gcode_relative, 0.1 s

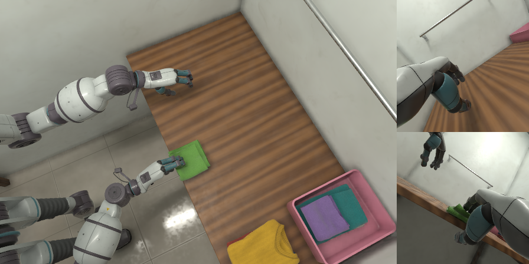R 547 10 1, 79 0 -61, 61 0 79, 61, tips 21 17 153, 30 98 155, 6 98 154. L 692 256 143, 48 -7 -87, -87 11 -48, 60, tips 21 -18 153, 30 -98 155, 6 -98 154. Base. Camera 527 -260 1148, 14 30 -94, 90 -43 0

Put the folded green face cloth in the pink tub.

T1 G91 G1 X-1.3 Y-0.5 Z1.0 A0.0 B0.0 C0.0 S53.6
T1 M100 (thumb) 0.0 3.0 0.0
T1 M100 (index) 0.0 -3.0 0.0
T1 M100 (middle) 0.0 -3.6 0.2
T2 G91 G1 X0.0 Y0.0 Z0.0 A0.0 B0.0 C0.0 S60.2
